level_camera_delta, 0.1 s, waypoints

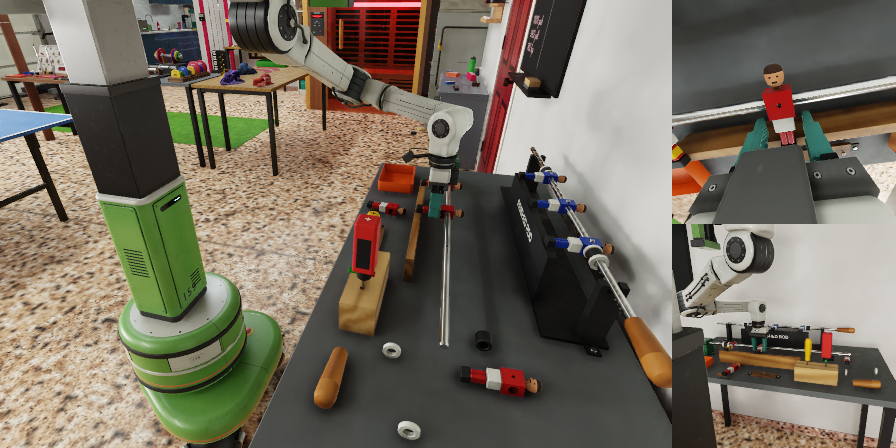R 269 463 887, 0 100 0, -26 0 -96, 50. Base. Camera 1366, 0 50 86, 100 0 0

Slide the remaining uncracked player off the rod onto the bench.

R499503500500500500500 B500500500
